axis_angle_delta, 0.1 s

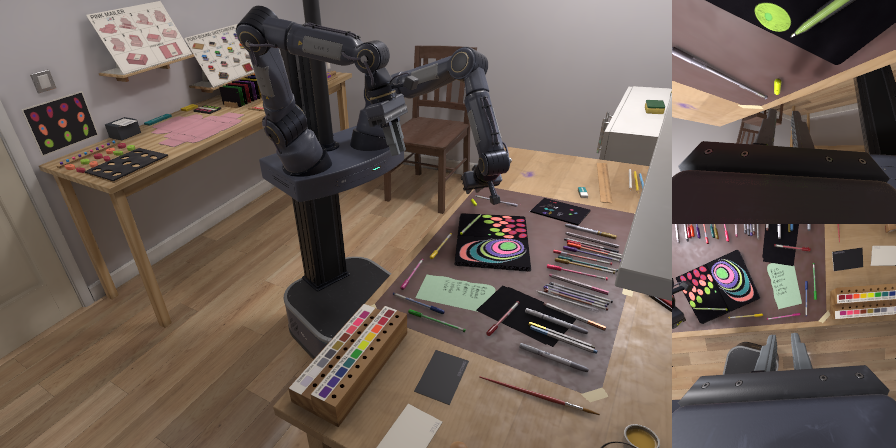R 526 -141 364, 30 5 -95, 35 -93 7, 20. L 432 258 69, -60 34 -72, -48 -87 -1, 20. Base. Camera 1362 -859 820, -73 45 -51, 57 81 -10

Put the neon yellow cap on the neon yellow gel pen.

right position: 0.0 0.0 0.0
left position: 0.2 0.7 -1.5; rotation: -0.11 0.75 -0.65 2.1
